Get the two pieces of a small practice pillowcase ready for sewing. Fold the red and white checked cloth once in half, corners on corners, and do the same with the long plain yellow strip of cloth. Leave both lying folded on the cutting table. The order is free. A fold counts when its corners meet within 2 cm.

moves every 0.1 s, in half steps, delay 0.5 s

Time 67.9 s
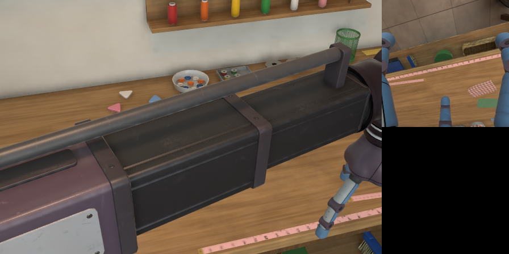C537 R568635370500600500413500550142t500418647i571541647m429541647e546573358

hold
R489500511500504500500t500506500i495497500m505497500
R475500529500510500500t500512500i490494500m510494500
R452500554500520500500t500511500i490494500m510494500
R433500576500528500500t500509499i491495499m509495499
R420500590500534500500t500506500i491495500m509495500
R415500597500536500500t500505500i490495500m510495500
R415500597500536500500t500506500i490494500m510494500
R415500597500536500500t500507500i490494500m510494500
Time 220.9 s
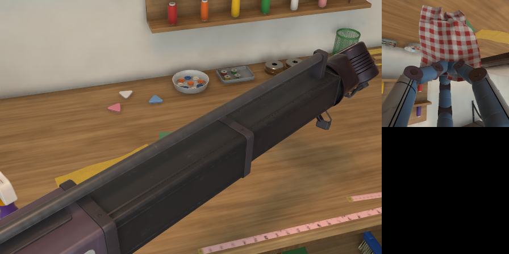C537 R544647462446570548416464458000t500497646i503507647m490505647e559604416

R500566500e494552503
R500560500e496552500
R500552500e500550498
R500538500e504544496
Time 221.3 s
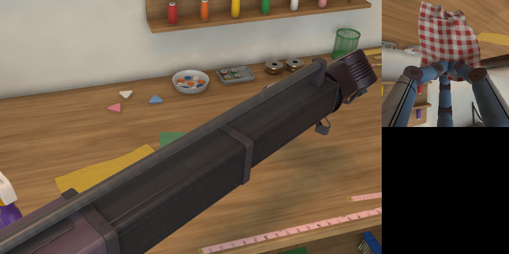C537 R544652462446570548417464458000t500497646i503507647m490505647e559608416

hold
hold
hold
hold
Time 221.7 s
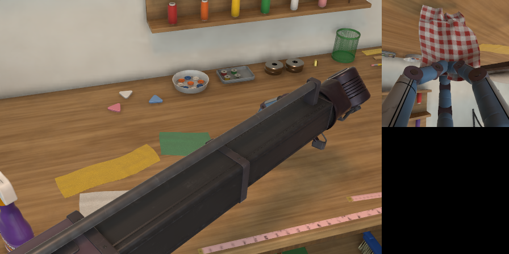C537 R544663462447571547416465459000t500497646i503507647m490505647e558618417

hold
hold
hold
hold
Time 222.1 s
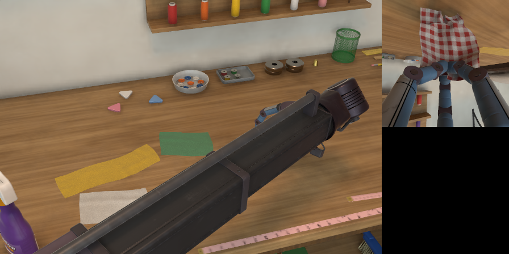C537 R544666462446569548417464458000t500497646i503507647m490505647e559624416

hold
hold
hold
hold
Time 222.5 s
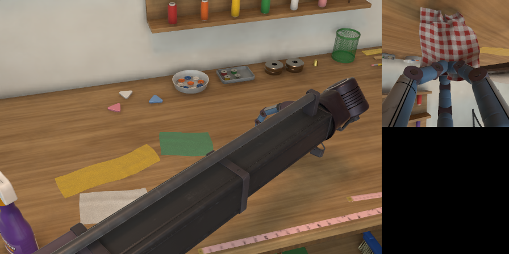C537 R544666462446569548417464458000t500497646i503507647m490505647e559624416

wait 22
R509504491498500496500
R518510484495500495500
R529516472493500491500
R534520468491500489500
R540526465488500487500
R540530465486500484500
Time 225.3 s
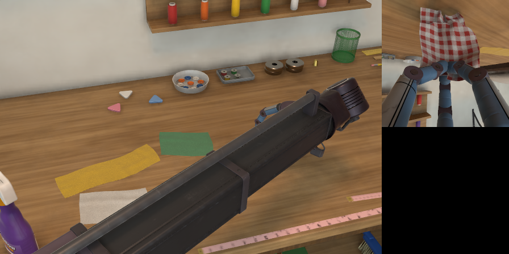C537 R544666462446570548417464458000t500497646i503507647m490505647e559624416

R540532465484500482500
R536530466484500480500
R535530470481500478500
R529530472481500476500
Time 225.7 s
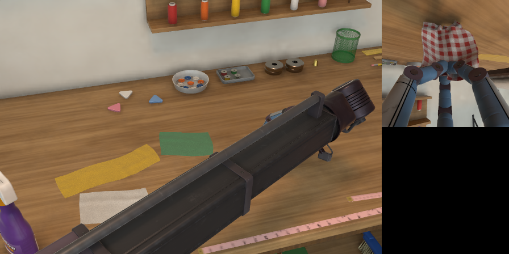C537 R549669458450574545415467460000t500497646i503507647m490505647e561623414

R525530477479500474500
R524528479477500475500
R520526482475500473500
R518522486476500471500
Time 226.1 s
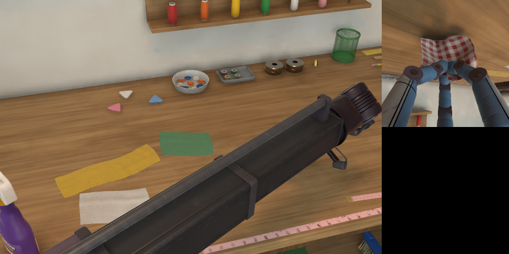C537 R556675451458583537411472463000t500497646i503507647m490505647e563624412

R511518489476500471500
R509514491476500471500i469475465
R505510495477500473500t500527479i473474467
R502506500479500476500t500525480i475474469
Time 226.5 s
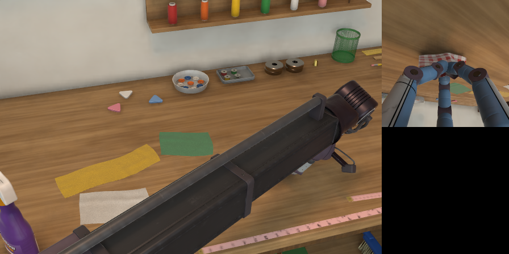C537 R562681445472593525408481466000t500497646i502507646m489504647e561624413

R500502500486502486500m537490468
R500500500t500518485i487475479m530499478
Rt500515488i491476483m525502483
Rt500514488i491476483m526501482
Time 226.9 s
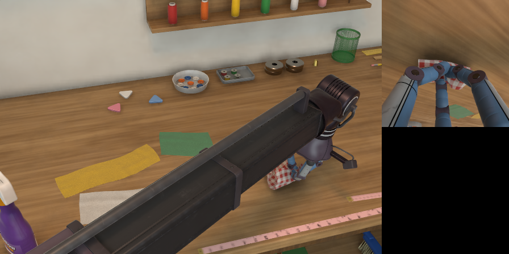C537 R565684442489599510406493468000t500500644i495509643m487498646e554624419

Rt500512490i492476485m528501480
Rt500512490m528501479
Rt500513489i492476484m529501478
hold
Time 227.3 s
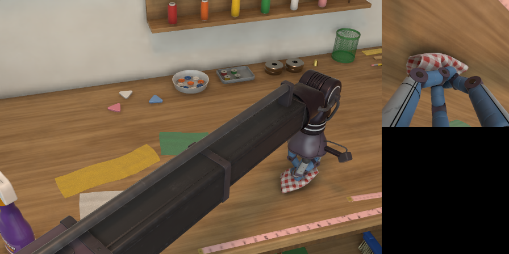C537 R566685442500600500405500469016t500511638i481508634m499484636e549624424

Rt500511490i496479488m526503480
Ri499481492m523504484
Rt500508493
hold
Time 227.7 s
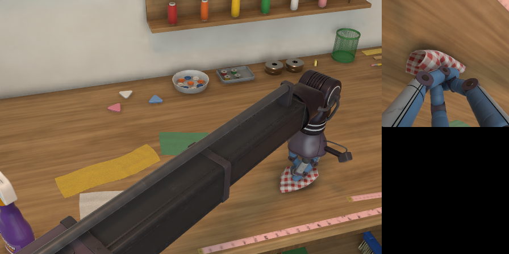C537 R566685442500600500405500469022t500514638i476506632m500482637e549624424

Ri500482491
Rt500508492
Rm521505486
Ri500482492
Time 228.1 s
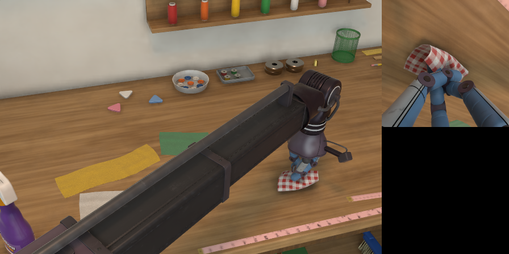C537 R566685442500600500405500469029t500518635i471502628m505480633e549624424

Rt500507493
hold
hold
hold
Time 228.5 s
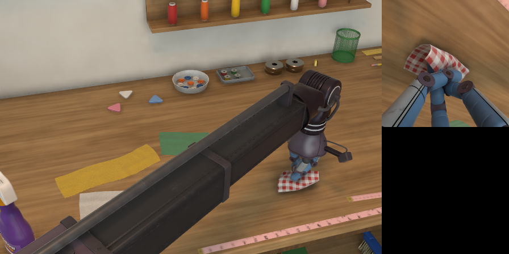C537 R566685442500600500405500469030t500519635i471501627m506480632e549624424

Rm520505487
hold
hold
hold
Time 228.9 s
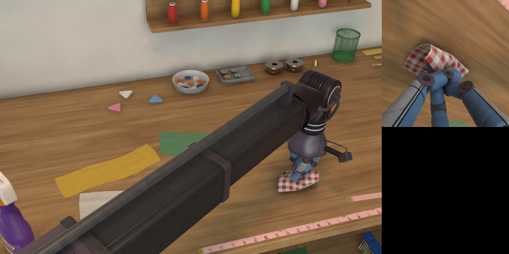C537 R566685442500600500405500469030t500518635i471501627m506480632e549624424

hold
hold
hold
hold
hold
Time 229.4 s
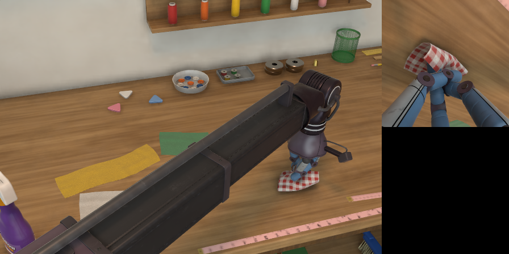C537 R566685442500600500405500469030t500518635i471501627m506480632e549624424

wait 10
Rt500507492i500484493m519504487
Rt500499498i507489500m512507494
Rt500481509i524499513m496516507
Rt500470513i539508519m482525513
Rt500467513i538509519m479529514
Rt500465511i534508516m481534513
Rt500473505i522506509m490526505
Rt500476505i503495501m505506499
Rt500458503i483485489m525486487
Rt500477502i500496501m507494499
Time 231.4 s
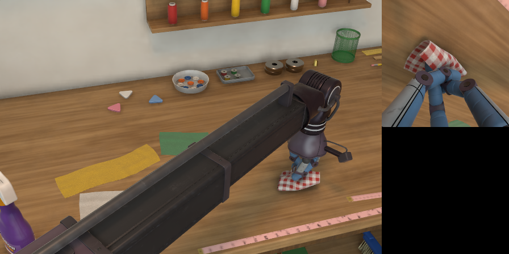C537 R566685442500600500405500469022t500512636i477503630m498478635e549624424

Rt500523495i509505503m496500502
Rt500512496
Rt500497495
Rt500491498
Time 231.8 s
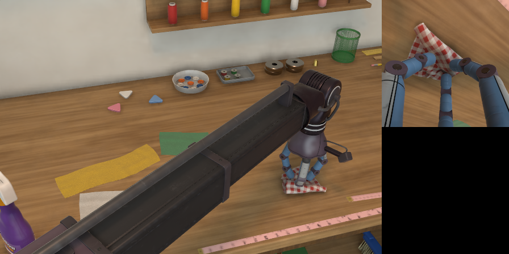C537 R566685442500600500405500469027t500471649i510509646m481513648e549624424

Rt500504499
Rt500512500
Rt500513500
Rt500513500
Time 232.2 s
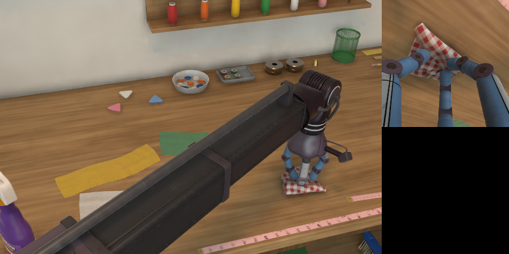C537 R566685442500600500405500469023t500468649i511506646m488507646e549624424

Rt500513500
Rt500508499i496497499m504497498
Rt500513493i482489489m518489489
Rt500521487i472484478m528484478
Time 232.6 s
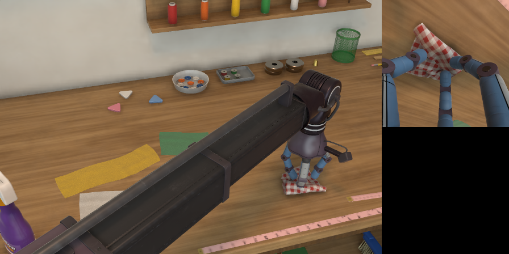C537 R566685442500600500405500469029t500464647i513508646m486508647e549624424

Rt500517490i479488483m522488483
Rt500507496i486495490m515495490
Rt500500501i494499496m507499496
Rt500494503i502503501m499503501
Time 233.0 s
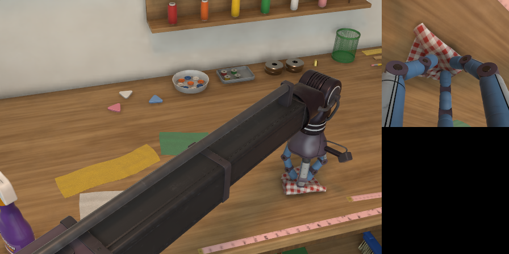C537 R566685442500600500405500469018t500480647i513508646m487508646e549624424

Rt500490504i506505504m494506504
Rt500492503
R500498500t500503498i495498497m505498497
R500490500t500515492i482491487m518490487e498490500
R500474500t500522488i475486479m525486479e498474500
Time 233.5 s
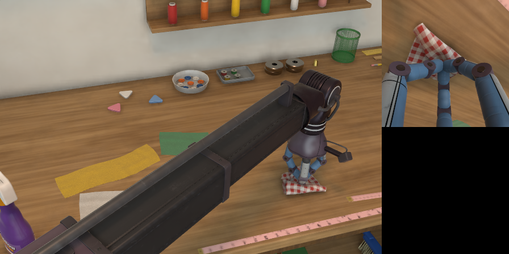C537 R566685442500600500405500469000t500488642i506501641m494500641e549624424

R500462500t500515492i479490483m521489483e498462500
R500460500t500507497i486494490m514494490e498460500
R500472500t500501500i493498496m507498496e498474500
Rt500495502i501502501m499502501
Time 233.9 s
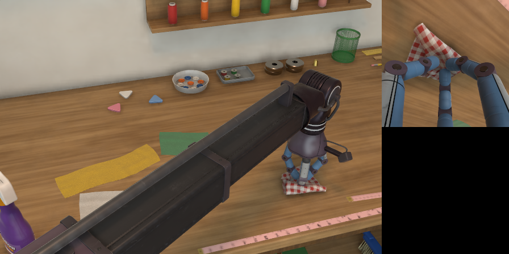C537 R566685442500600500405500469005t500484643i507502642m493503642e549624424

Rt500490504i507506504m492506504
hold
Rt500503499i495498497m505498497
Rt500516491i481489486m520489486
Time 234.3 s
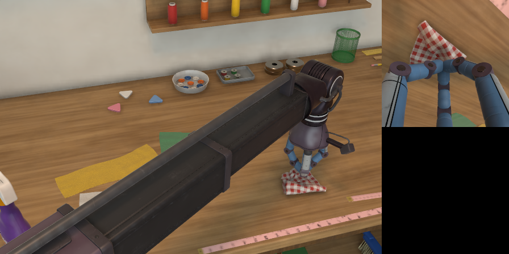C537 R566679442500600500405500469000t500489641i505500640m495500641e549618424

Rt500525485i471484475m529484475
R502500498t500517489i478489480m523489480
R505500495t500505496i491497492m509497492
R511500493t500487503i513509504m487509504
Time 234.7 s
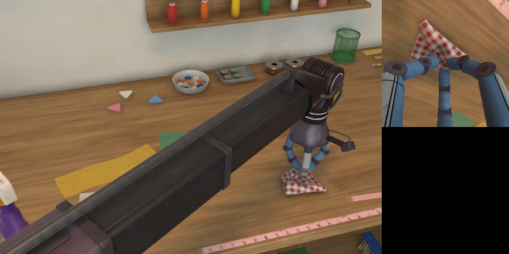C537 R566678442500600500405500469013t500480645i511505644m489505644e549616424

R519500490t500477505i526517507m474517507
R523500487i525516507m475516507
R519500488t500489503i516510504
R513500492i505504501m494504501
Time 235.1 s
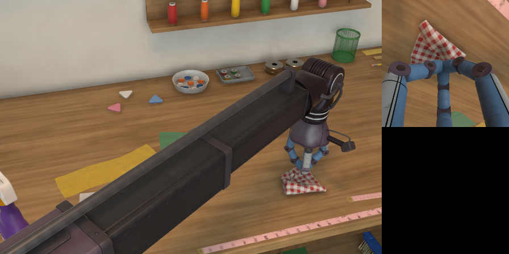C537 R566678442500600500405500469000t500489641i505499640m495499640e549616424

R507500495m499501500
hold
Ri499501500m501500500
hold
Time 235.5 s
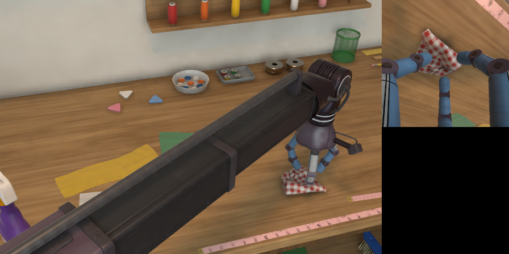C537 R569678440500600500405500469047t500468646i528514646m472514646e552616422

Ri499500500m501500500
R500500502500500498500t500504500i497498500m503499500
R501500508496502496500t500510500i492496500m508496500
R502500514491504493500t500502499i497499499m503499499
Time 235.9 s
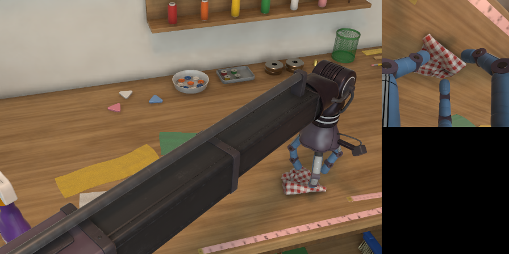C537 R571678439500600500405500469052t500466647i530517647m470516646e553616421

R503500522487508489500t500511496i486492495m514492495
R503498526484510486500t500504500i498499500m502499500
R504494530482512484500t500502501i499499501m501500501
R506492530482512482500t500501500i497498500m503498500
R504490530482512482500t500514493i481489490m520489490
R503490528484510484500t500500501i500500501m500500501
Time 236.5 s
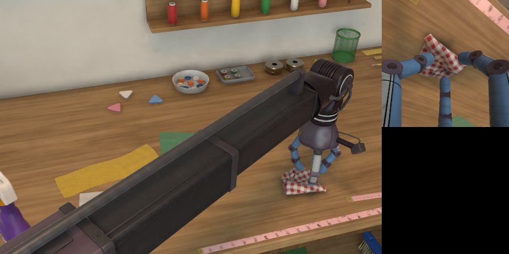C537 R571678440502600498405501470040t500473647i525514646m475514646e552616423

R503490524488508487500t500503500i496498499m503498499
R502492516491506491500t500492504i510506505m490506505
R503494508495504495500
hold
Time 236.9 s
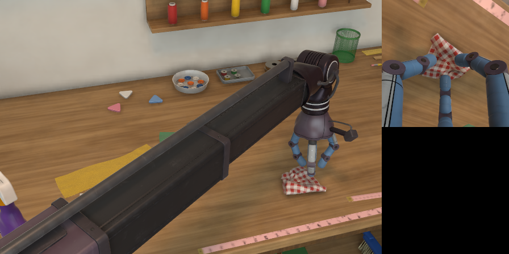C537 R572677445511598486403507477030t500477646i520511646m480512645e549616434

R500500500
hold
hold
R500502500
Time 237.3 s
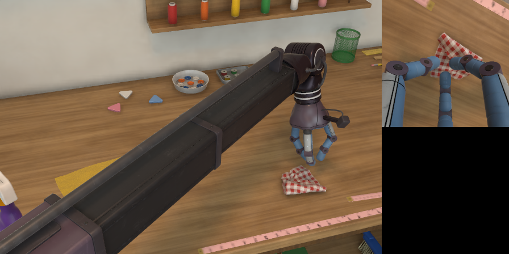C537 R573675449518596477403514481018t500482645i514508644m486508644e546616444

R500512500e500512500
R500528500e500530500
R500548500e502542500
R500558500e502550498
R500562500e502552498
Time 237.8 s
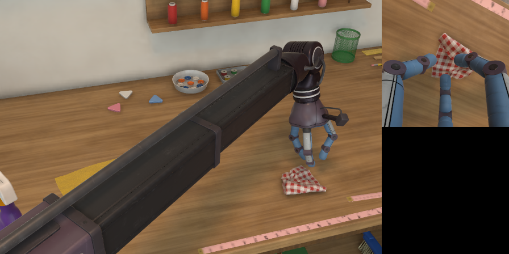C537 R573675449519595476403515482030t500477647i520512646m480511646e546616444

R500558500e500552500
R500546500e498548504
hold
hold
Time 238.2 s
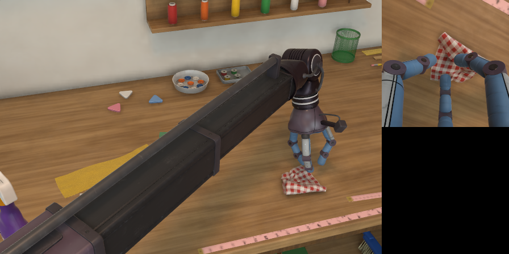C537 R573681449519595476403515482030t500477647i520512646m480511646e546621444

hold
Rm498502502
Rm497502502
Rm497502502
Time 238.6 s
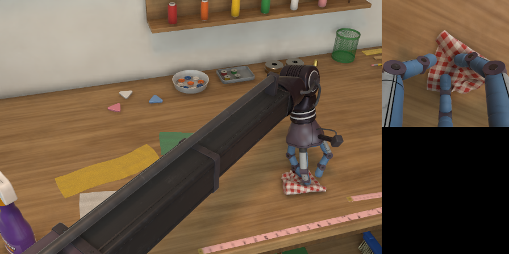C537 R573690449519595476403515482030t500477647i520512646m481511646e546631444

R502500500500500498500t500497500i503501500m494504502
R502500498503500494500t500492500i507504500m488507502
R502500496509498487500t500487500i512507500m481511501
R501500494511498487500t500484500i514509501m473515501
R501498494509496489500t500483500i516509500m467518500
R502500496509498491500t500483500i516509500m462522498
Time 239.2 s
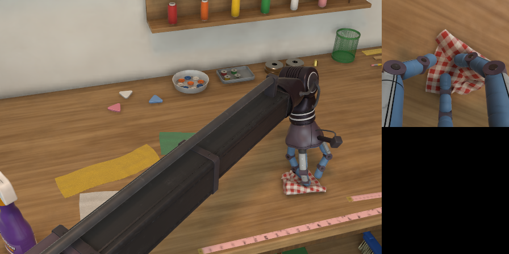C537 R573690449519595476403515482029t500477647i520512646m482510646e546632444

R502500496507498491500t500487500i512507500m461523497
R502502498507498493500m461523497
R502502500505498493500m462524497
R500502504505498493500m462524497
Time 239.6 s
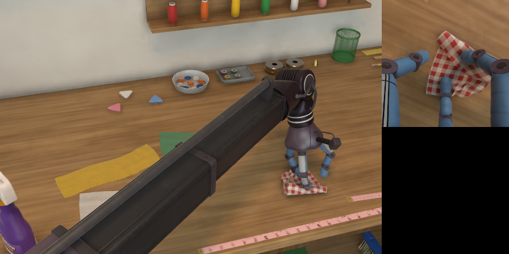C537 R574690448525595480404522482052t500463647i531518647m475515644e543632441

R500502504503498494500m462525496
R500502504503498494500m462525496
R502502504m463525495
R502502504501500494500m464525495
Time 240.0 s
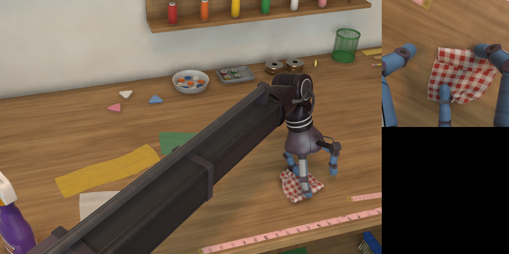C537 R574689446530594486406528482085t500446647i546527647m461521642e540632436

R504502504501500494500m465526495
R506500501
R506500501500498496500
R506502501499498494500m468525495
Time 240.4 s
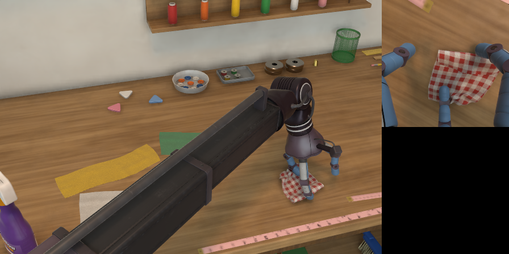C537 R575689445533594491407531483089t500445647i547527647m458522643e539632432

R504502502499498494500m470524495
R504502504499500494500
R504502504m473523495
R506500503497500494500m475523496
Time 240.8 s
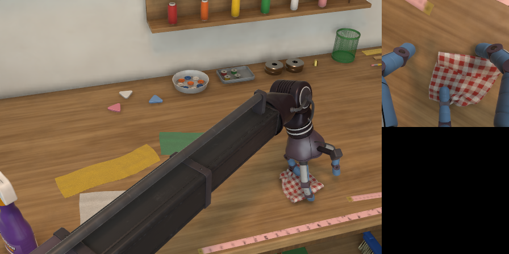C537 R575689444535594494407533483091t500445647i547527647m455524644e538632429

R506500503497500494500m476522496
R506500501497498494500m478521497
R506500503m480520497
Rm482520497
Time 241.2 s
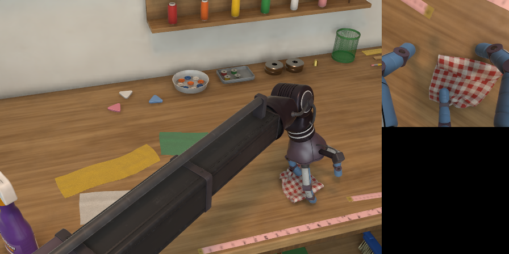C537 R576689443536593498408535484094t500445647i547527647m451526644e538632426

R503502506m484519498
Rm485518498
Rm486518498
Rm488518499
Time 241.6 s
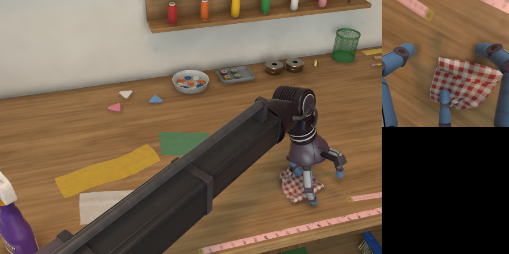C537 R577689442536593501408536485097t500445647i547527647m448528645e538632423

R503500508491500495500m489518499
R503490506e492488517
R505476505m490518499e492474517
R503458506m490516499e490460517
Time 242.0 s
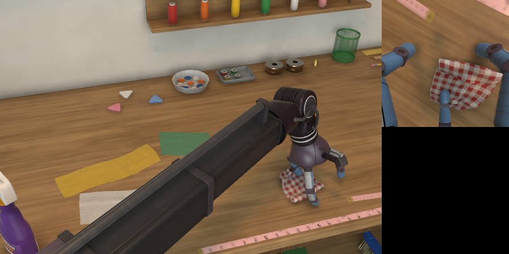C537 R577689442536593502408536485098t500445647i547527647m447529645e538632422

R500450504m498506499e494452515
R500456500m510488501e495460507
R500476500m512484501e496478502
Rm510487501
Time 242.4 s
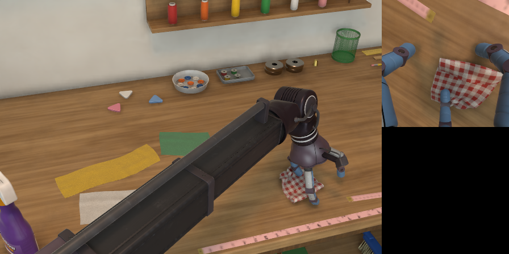C537 R577688442536593503408536485099t500445647i547527647m447532647e538631422

R500500498m505494500
R500500500m502497500
R500500500
hold
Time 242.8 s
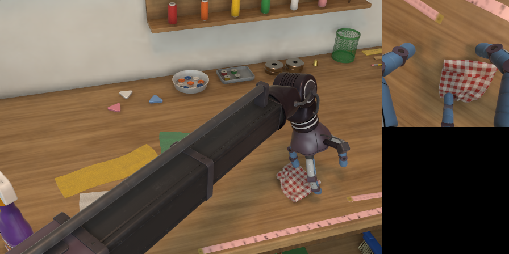C537 R577680443538593499409537483101t500445647i547527647m445537647e538624424

R500500500500502500500t500501500i498499500m502499500
R498502502502508502500t500507500i493496500m507496500
R495504505507514505500t500511500i490494500m510494500
R493506509511524509500t500510500i490494500m510494500
R491508511513532511500t500511500i490494500m510494500
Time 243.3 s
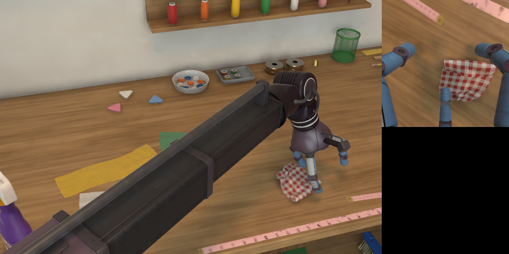C537 R577680442538592499409538483095t500445647i547527647m452528647e537623424

R489508513513538511500t500512500i489494500m511494500
R488508514511538511500t500513500i489494500m511494500
R488508514512538513500t500513500i489493500m511494500
R489508511512538513500t500513500i489493500m511494500
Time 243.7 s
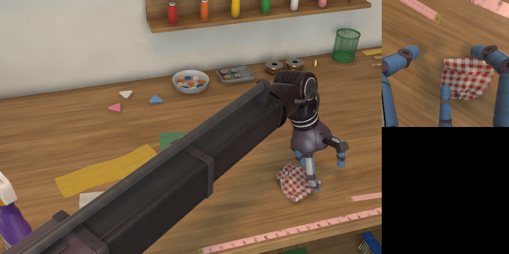C537 R577680443536593499407536490077t500453647i540523647m459523647e538623425

R489506511512538513500t500504499i497498499m503498499
R489506511509538511500t500510496i487493495m513493495
R489506513507538511500t500503500i497499500m503499500
R489506513508538513500t500503501i498499501m502499501
